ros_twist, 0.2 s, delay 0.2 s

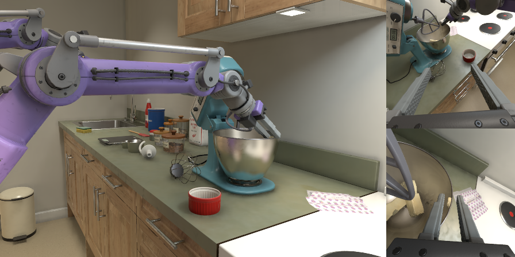R 760 -104 187, 79 2 -62, 24 -93 28, 24. L 372 182 330, 65 -54 -53, -65 -75 -4, 80. Camera 93 -731 334, 52 84 -14, 85 -53 1

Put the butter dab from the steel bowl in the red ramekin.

right_twist: {linear: {x: 0.000, y: 0.002, z: 0.000}, angular: {x: 0.00, y: 0.00, z: 0.00}}
right_gripper: {position: 0.017}
left_twist: {linear: {x: 0.000, y: 0.000, z: 0.000}, angular: {x: 0.00, y: 0.00, z: 0.00}}
left_gripper: {position: 0.080}
